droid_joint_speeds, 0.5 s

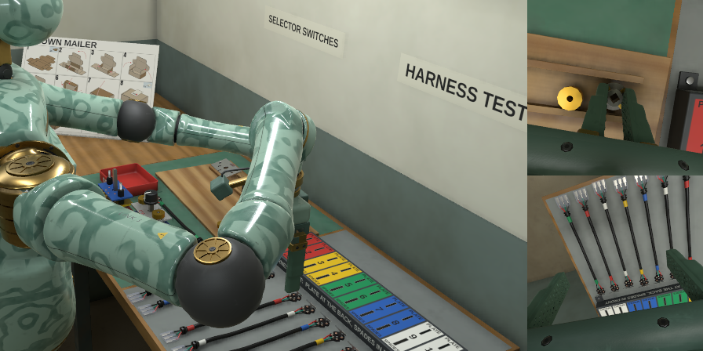R joints 103 72 -80 124 145 -127 98, 380 -322 234, 0 0 -100, 0 100 0, 110. L joints 78 6 -74 41 79 -79 -125, 689 114 29, 34 -2 -94, -5 -100 0, 17. Torso joints 331. Base. Camera -77 -1044 764, 47 78 -41, 87 -49 6

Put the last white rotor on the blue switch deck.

[-0.02, 0.00, 0.00, 0.00, -0.02, 0.01, -0.01, 0.00, 0.07, 0.45, -0.11, 1.00, 0.18, -0.67, 1.41, 0.90, 0.004, 0.000, 0.000, 0.000]
